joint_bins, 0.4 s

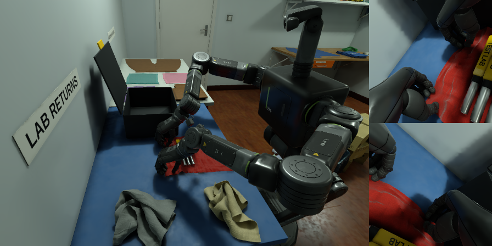R joints 107 26 -113 100 53 -63 88, 569 -70 13, 1 0 -100, 100 0 1, 5, tips 16 38 122, 21 57 124, 4 60 124, -13 57 122, -27 59 110. L joints 96 38 -98 99 61 -50 43, 571 91 15, 1 0 -100, -87 49 -1, 18, tips 15 -30 124, 21 -64 125, 4 -63 125, -13 -63 122, -28 -65 109. Torso joints 187. Base. Camera 643 629 577, -19 -82 -53, -98 19 5

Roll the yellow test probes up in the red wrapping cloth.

128 128 128 128 128 128 128 39 127 124 130 128 131 129 128 130 129 128 131 128 128 132 128 128 128 128 128 128 128 128 0 129 115 124 128 135 126 128 131 127 128 131 128 128 130 128 128 128 128 128
